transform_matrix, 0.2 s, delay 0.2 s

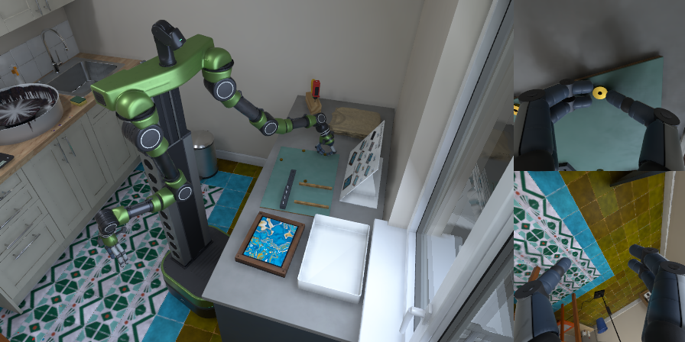R 44 -494 77, 32 -13 -94, 95 1 32, 84, tips 0 -51 146, 12 50 147, -12 50 147. L 388 734 11, 0 0 -100, 100 0 0, 16, tips 0 17 130, 12 -16 131, -12 -16 131. Base. Camera 1147 -840 1443, -47 57 -67, 79 61 -3
right matrix: 0.036 0.948 0.318 0.044 0.992 0.005 -0.129 -0.494 -0.124 0.320 -0.939 0.077; gripper: 0.084; thumb: 0.000 -0.051 0.146; index: 0.012 0.050 0.147; middle: -0.012 0.050 0.147
left matrix: -0.003 1.000 0.000 0.388 1.000 0.003 -0.003 0.734 -0.003 0.000 -1.000 0.011; gripper: 0.016; thumb: 0.000 0.017 0.130; index: 0.012 -0.016 0.131; middle: -0.012 -0.016 0.131
base: 0.000 0.000 0.000

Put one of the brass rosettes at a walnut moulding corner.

right matrix: 0.036 0.948 0.317 0.044 0.992 0.004 -0.127 -0.494 -0.122 0.319 -0.940 0.077; index: 0.012 0.051 0.147
left gripper: 0.002; thumb: 0.000 0.010 0.130; index: 0.012 -0.009 0.131; middle: -0.012 -0.008 0.131
